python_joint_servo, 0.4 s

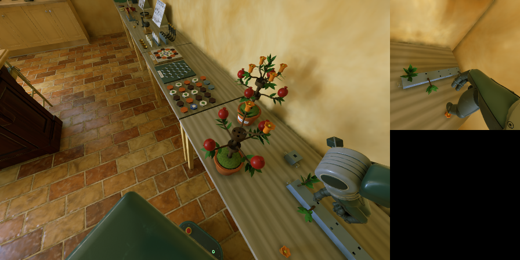R joints 109 51 -127 127 70 -98 155, 417 -252 1108, -1 1 -100, 17 -99 -1, 39, tips 15 20 124, 23 74 125, 6 73 125, -10 41 66, -22 39 60. Torso joints 881. Base. Camera 115 38 1595, 50 34 -79, 56 -83 0
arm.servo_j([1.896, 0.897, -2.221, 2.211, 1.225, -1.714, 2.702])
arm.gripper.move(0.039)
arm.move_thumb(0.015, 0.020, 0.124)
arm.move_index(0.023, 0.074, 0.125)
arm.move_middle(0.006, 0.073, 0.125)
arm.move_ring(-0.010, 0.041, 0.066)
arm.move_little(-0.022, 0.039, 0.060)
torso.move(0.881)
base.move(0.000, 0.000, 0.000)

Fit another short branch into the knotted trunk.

arm.servo_j([1.769, 1.142, -2.191, 2.056, 1.130, -1.656, 2.569])
arm.gripper.move(0.020)
arm.move_thumb(0.015, 0.028, 0.124)
arm.move_index(0.024, 0.063, 0.125)
arm.move_middle(0.006, 0.063, 0.125)
arm.move_little(-0.021, 0.039, 0.059)
torso.move(0.878)
